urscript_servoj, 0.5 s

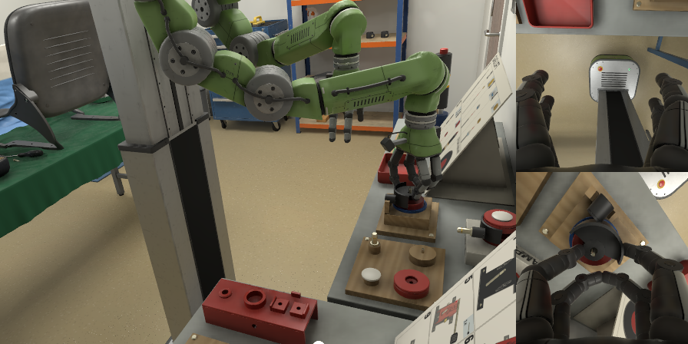R joints -23 17 30 51 138 122 24, 538 0 74, -2 -1 -100, -73 68 1, 40, tips 18 -27 146, 18 29 147, -18 5 139, -18 -5 139. L joints -16 -52 85 77 125 142 -130, 361 119 168, 0 0 -100, 0 -100 0, 126, tips 18 74 147, 18 -74 147, -18 -74 147, -18 74 147. Torso joints 808. Base. Camera 601 -855 536, -42 80 -43, 90 42 -11
servoj([-0.4062, 0.2949, 0.5154, 0.8875, 2.4101, 2.1326, 0.4234]) # right
rq_move(174) # right
set_thumb([0.018, -0.027, 0.146]) # right
set_index([0.018, 0.029, 0.147]) # right
set_middle([-0.018, 0.005, 0.139]) # right
set_ring([-0.018, -0.005, 0.139]) # right
servoj([-0.2762, -0.9046, 1.4861, 1.3386, 2.1748, 2.4781, -2.2616]) # left
rq_move(0) # left
set_thumb([0.018, 0.074, 0.147]) # left
set_index([0.018, -0.074, 0.147]) # left
set_middle([-0.018, -0.074, 0.147]) # left
set_ring([-0.018, 0.074, 0.147]) # left
set_torso([0.808])
set_base([0.000, 0.000, 0.0000])

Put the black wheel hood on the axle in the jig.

servoj([-0.4059, 0.2945, 0.5108, 0.8896, 2.4154, 2.1238, 0.4290]) # right
rq_move(157) # right
set_thumb([0.018, -0.032, 0.146]) # right
set_index([0.018, 0.034, 0.146]) # right
set_middle([-0.018, 0.011, 0.140]) # right
set_ring([-0.018, -0.012, 0.140]) # right
servoj([-0.2758, -0.9035, 1.4860, 1.3371, 2.1750, 2.4782, -2.2619]) # left
set_base([0.000, 0.000, 0.0001])
